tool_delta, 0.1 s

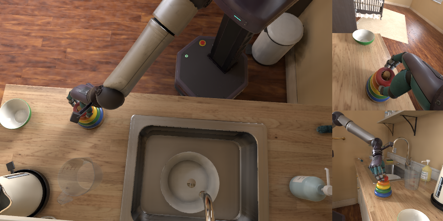R -305 837 213, -25 93 -26, -74 -1 67, 50, tips 15 14 124, 24 79 125, 6 79 125, -10 41 57, -22 41 52. Camera 1125, -1 97 24, 100 1 0

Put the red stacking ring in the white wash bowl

R511501473500500500485t501517498i499491498m500491498r500500500l500500500
